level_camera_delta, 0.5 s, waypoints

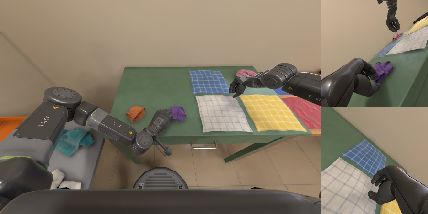R 401 447 431, 0 100 0, -1 0 100, 20, tips 15 29 124, 21 64 125, 4 65 125, -13 65 121, -28 67 109. L 44 523 306, 30 82 49, -43 57 -70, 16, tips 15 -31 124, 21 -63 125, 4 -63 125, -12 -63 121, -28 -64 110. Base. Head 0 52. Camera 1415, 0 80 60, 100 0 0

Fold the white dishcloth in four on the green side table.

R501500500501499500499t500500500i500500500m500500499r500500500l500500500 L498500496499500500499t500500500i500500500m500500500r500501500l500499500 B500500500
